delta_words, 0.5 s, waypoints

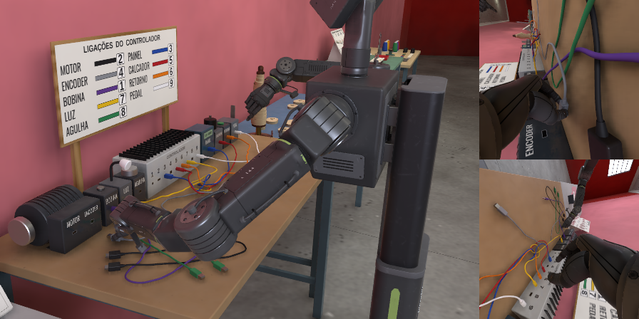R 46 428 1673, -55 81 18, -30 0 -95, 14, tips 12 21 104, 13 58 105, 6 36 62, -8 34 55, -18 33 50. L -310 641 1204, -64 71 29, -39 3 -92, 2, tips 12 -29 104, 13 -50 105, 6 -38 53, -8 -36 47, -19 -35 43. Base. Camera 652, 1 33 94, 100 -2 0

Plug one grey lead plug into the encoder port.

R right 0 tipaway 0 open 1t500500500i500499500m500500500r500500500l501500499 L left 4 up 21 away 1 tipaway 0 close 2t501489496i502511496m500500500r500500500l500500500 B500500500
